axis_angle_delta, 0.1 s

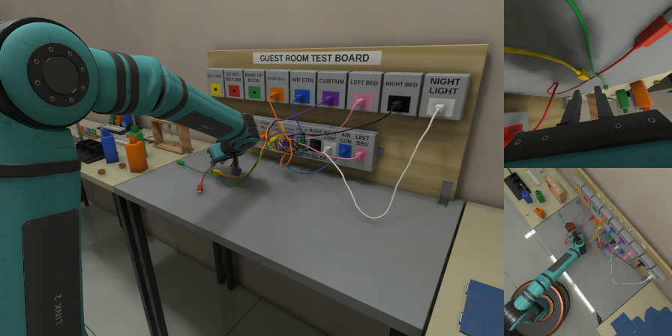R 610 508 58, -4 77 -64, -100 -5 0, 25. Camera 208 -393 446, 47 79 -39, 85 -53 -5

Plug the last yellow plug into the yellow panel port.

position: 0.5 1.4 -2.6; rotation: 0.60 0.06 0.80 8.1
